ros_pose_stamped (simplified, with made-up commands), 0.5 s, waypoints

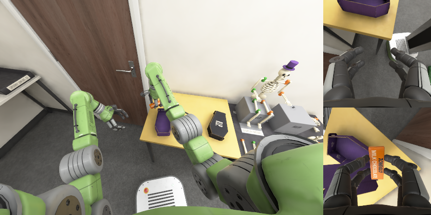R 579 -49 963, 3 0 -100, 94 33 3, 29, tips 19 -23 146, 18 22 146, -18 22 146, -18 -23 146. L 492 173 919, -13 -56 -82, -99 16 5, 62, tips 18 39 146, 18 -39 147, -18 -39 147, -18 39 147. Base. Camera 109 -10 1515, 61 -10 -79, -16 -99 0
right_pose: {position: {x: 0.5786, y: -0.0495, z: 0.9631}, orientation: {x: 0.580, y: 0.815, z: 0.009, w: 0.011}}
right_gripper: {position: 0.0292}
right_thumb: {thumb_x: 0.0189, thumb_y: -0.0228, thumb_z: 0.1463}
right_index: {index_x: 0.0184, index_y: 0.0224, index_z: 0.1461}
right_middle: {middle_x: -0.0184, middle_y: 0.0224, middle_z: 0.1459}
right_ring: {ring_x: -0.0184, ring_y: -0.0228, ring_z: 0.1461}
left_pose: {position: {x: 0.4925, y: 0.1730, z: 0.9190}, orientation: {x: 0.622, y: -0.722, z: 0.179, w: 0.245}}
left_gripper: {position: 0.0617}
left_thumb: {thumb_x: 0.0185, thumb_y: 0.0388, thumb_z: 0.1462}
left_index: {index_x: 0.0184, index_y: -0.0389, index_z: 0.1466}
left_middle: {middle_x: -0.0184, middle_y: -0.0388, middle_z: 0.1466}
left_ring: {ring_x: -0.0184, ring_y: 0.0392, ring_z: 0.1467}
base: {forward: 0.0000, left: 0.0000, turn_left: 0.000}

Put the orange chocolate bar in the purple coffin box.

right_pose: {position: {x: 0.4690, y: -0.0753, z: 0.8976}, orientation: {x: 0.718, y: 0.696, z: 0.000, w: -0.002}}
right_gripper: {position: 0.0145}
right_thumb: {thumb_x: 0.0189, thumb_y: -0.0153, thumb_z: 0.1439}
right_index: {index_x: 0.0184, index_y: 0.0107, index_z: 0.1422}
right_middle: {middle_x: -0.0184, middle_y: 0.0106, middle_z: 0.1420}
right_ring: {ring_x: -0.0184, ring_y: -0.0105, ring_z: 0.1420}
left_pose: {position: {x: 0.4919, y: 0.1719, z: 0.9196}, orientation: {x: 0.623, y: -0.722, z: 0.179, w: 0.244}}
left_gripper: {position: 0.0613}
left_thumb: {thumb_x: 0.0185, thumb_y: 0.0387, thumb_z: 0.1462}
left_index: {index_x: 0.0184, index_y: -0.0390, index_z: 0.1466}
left_middle: {middle_x: -0.0184, middle_y: -0.0384, middle_z: 0.1472}
left_ring: {ring_x: -0.0184, ring_y: 0.0390, ring_z: 0.1467}
base: {forward: 0.0000, left: 0.0001, turn_left: 0.000}
